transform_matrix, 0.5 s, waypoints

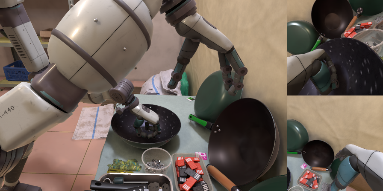R 825 -110 393, 0 0 -100, 100 0 0, 119, tips 21 -14 152, 30 130 154, 6 130 155. L 691 141 16, 0 1 -100, -100 -6 0, 0, tips 24 -45 134, 28 -67 136, 9 -55 81. Camera 706 -559 575, -5 89 -44, 100 7 3
right matrix: 0.000 1.000 0.000 0.825 1.000 0.000 0.000 -0.110 0.000 0.000 -1.000 0.393; gripper: 0.119; thumb: 0.021 -0.014 0.152; index: 0.030 0.130 0.154; middle: 0.006 0.130 0.155
left matrix: 0.058 -0.998 -0.001 0.691 -0.998 -0.058 0.007 0.141 -0.007 0.001 -1.000 0.016; gripper: 0.000; thumb: 0.024 -0.045 0.134; index: 0.028 -0.067 0.136; middle: 0.009 -0.055 0.081

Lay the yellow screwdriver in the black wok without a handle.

left matrix: 0.057 -0.998 0.000 0.692 -0.998 -0.057 0.006 0.141 -0.006 0.000 -1.000 0.016; gripper: 0.007; thumb: 0.025 -0.037 0.134; index: 0.027 -0.078 0.136; middle: 0.009 -0.055 0.089
